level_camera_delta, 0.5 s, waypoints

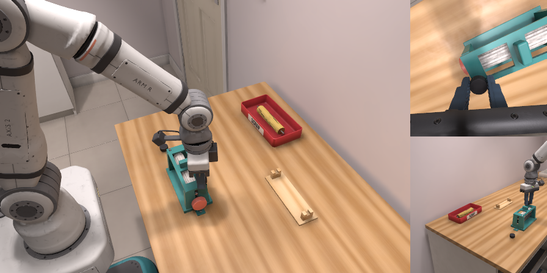R -52 646 544, -1 100 0, -3 0 100, 26. Base. Camera 750, -4 68 74, 100 7 0

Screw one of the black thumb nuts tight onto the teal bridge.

R502500499500636500474 B500500500
